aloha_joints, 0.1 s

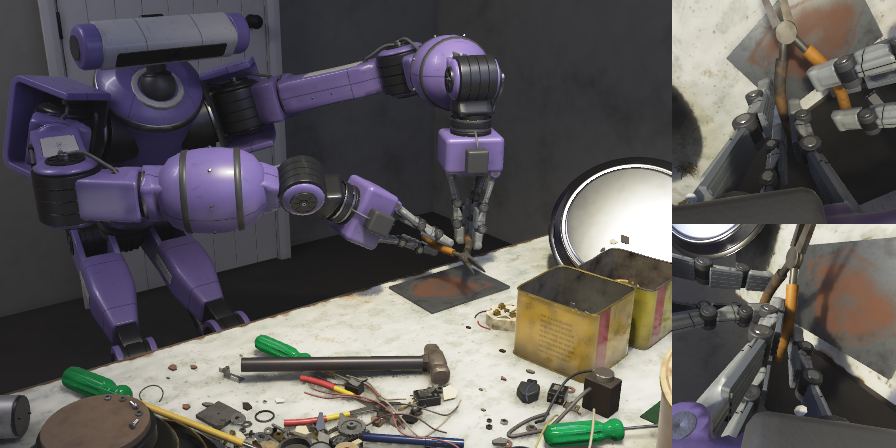R joints 125 44 -75 80 -66 33 -120, 731 240 71, 15 86 -50, -9 -49 -87, 12. L joints 140 74 -89 69 103 -94 -5, 753 300 81, 0 0 -100, -50 -87 0, 9. Torso joints 156. Camera 1598 -475 505, -80 50 -34, 53 85 -2
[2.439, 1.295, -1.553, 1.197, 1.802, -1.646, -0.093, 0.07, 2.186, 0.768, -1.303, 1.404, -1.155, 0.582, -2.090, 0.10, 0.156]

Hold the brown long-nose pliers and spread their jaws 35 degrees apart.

[2.439, 1.300, -1.551, 1.203, 1.801, -1.642, -0.093, 0.00, 2.142, 0.743, -1.217, 1.324, -1.066, 0.710, -2.272, 0.07, 0.156]
